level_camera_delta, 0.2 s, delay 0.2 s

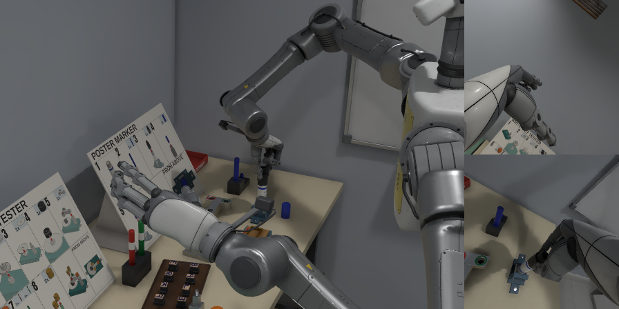R 125 934 1978, 0 100 0, 59 0 81, 10, tips 16 33 133, 16 69 135, 7 48 68, -11 47 60. L -102 557 1139, -37 -4 93, 85 38 36, 104, tips 9 10 133, 25 -112 135, 7 -113 135, -11 -113 131. Base. Camera 1069, 2 41 91, 100 -4 0

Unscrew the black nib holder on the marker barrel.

R500499501500397501490t504542479i509458477m500500500r500500500 L500500501500500500500 B500500500
